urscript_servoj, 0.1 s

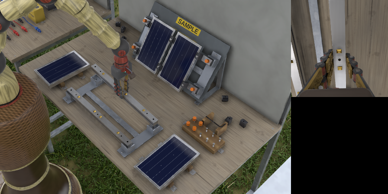R joints 49 21 33 92 0 35 -122, 393 -422 107, 0 1 -100, 95 -31 -1, 29. Torso joints 314. Base. Camera -705 -1176 1475, 60 34 -73, 49 -87 0
servoj([0.8639, 0.3657, 0.5705, 1.6021, 0.0062, 0.6070, -2.1213])
rq_move(198)
set_torso([0.314])
set_base([0.000, 0.000, 0.0000])

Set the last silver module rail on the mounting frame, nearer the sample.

servoj([0.8598, 0.3675, 0.5771, 1.6049, 0.0029, 0.5885, -2.1058])
rq_move(255)
set_base([0.000, 0.000, 0.0001])
